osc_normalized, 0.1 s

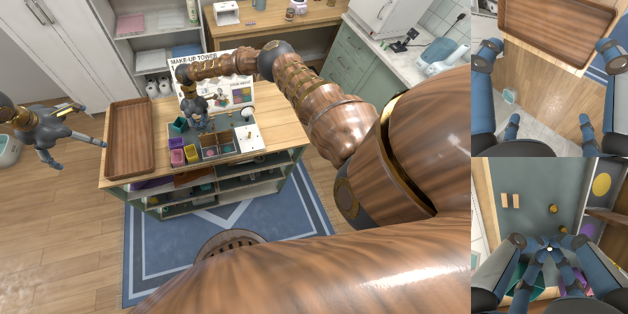R 723 -107 910, -20 1 -98, -64 76 14, 10, tips 0 -15 178, 14 0 178, 0 15 178, -15 0 179. L 664 353 1161, 40 3 -91, -52 -81 -26, 195, tips 0 110 179, 110 0 179, 0 -110 179, -110 0 179. Camera 64 -24 1729, 44 -19 -88, -40 -91 0

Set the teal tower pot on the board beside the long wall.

[0.003, 0.029, 0.011, 0.011, 0.006, -0.151, 1.00, 0.000, 0.000, 0.000, 0.000, 0.000, 0.000, 0.000, 0.000, 0.000, 0.000, 0.000, 0.000, 0.000, 0.000, 0.000, 0.000, 0.000, 0.000, -1.00, 0.000, 0.000, 0.000, 0.000, 0.000, 0.000, 0.000, 0.000, 0.000, 0.000, 0.000, 0.000]
